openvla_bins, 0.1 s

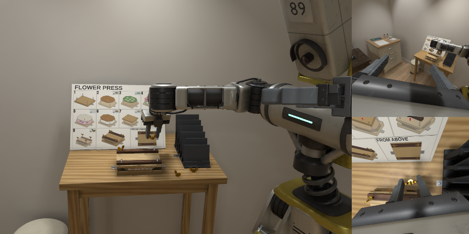R -100 77 1387, -18 80 57, 92 -6 38, 34. L 164 -26 470, -75 -4 66, 66 1 75, 110. Base. Camera 576, 5 -95 -29

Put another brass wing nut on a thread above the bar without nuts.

132 127 111 128 114 123 55 128 128 128 128 128 128 255 128 128 128
